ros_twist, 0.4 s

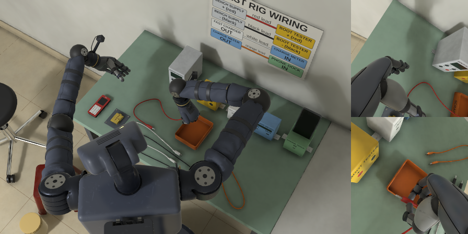R 487 -201 76, 30 30 -91, -57 -70 -42, 0, tips 17 36 105, 19 56 107, 6 45 63, -10 43 56, -22 41 51. L 668 43 152, -50 -69 -52, -80 14 58, 96, tips 15 12 123, 21 -106 124, 4 -106 125, -13 -107 122, -28 -104 102. Base. Camera -406 -136 1569, 51 -1 -86, -8 -100 -3

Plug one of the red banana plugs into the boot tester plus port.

right_twist: {linear: {x: 0.071, y: -0.055, z: -0.005}, angular: {x: 0.01, y: 0.02, z: -0.05}}
right_gripper: {position: 0.000}
right_thumb: {thumb_x: 0.001, thumb_y: -0.001, thumb_z: 0.003}
right_index: {index_x: 0.000, index_y: 0.000, index_z: 0.000}
right_middle: {middle_x: 0.000, middle_y: 0.000, middle_z: 0.000}
right_ring: {ring_x: 0.000, ring_y: 0.000, ring_z: 0.000}
right_little: {little_x: 0.000, little_y: 0.000, little_z: 0.000}
left_twist: {linear: {x: 0.000, y: 0.000, z: 0.000}, angular: {x: 0.00, y: 0.00, z: 0.00}}
left_gripper: {position: 0.096}
left_thumb: {thumb_x: 0.000, thumb_y: 0.000, thumb_z: 0.000}
left_index: {index_x: 0.000, index_y: 0.000, index_z: 0.000}
left_middle: {middle_x: 0.000, middle_y: 0.000, middle_z: 0.000}
left_ring: {ring_x: 0.000, ring_y: 0.000, ring_z: 0.000}
left_little: {little_x: 0.000, little_y: 0.000, little_z: 0.000}
cmd_vel: {linear: {x: 0.000, y: 0.000}, angular: {z: 0.000}}
